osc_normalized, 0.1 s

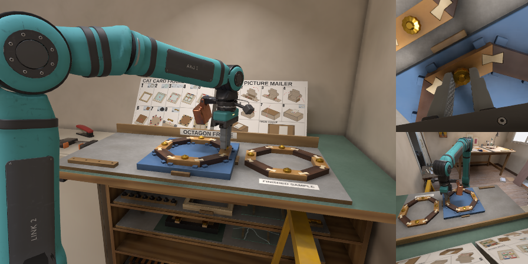R 635 -190 73, 0 0 -100, -100 5 0, 22. Base. Camera -138 -461 338, 87 42 -26, 44 -90 1

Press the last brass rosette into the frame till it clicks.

[-0.001, -0.001, -0.013, 0.000, 0.000, 0.000, 1.00, 0.000, 0.000, 0.000]
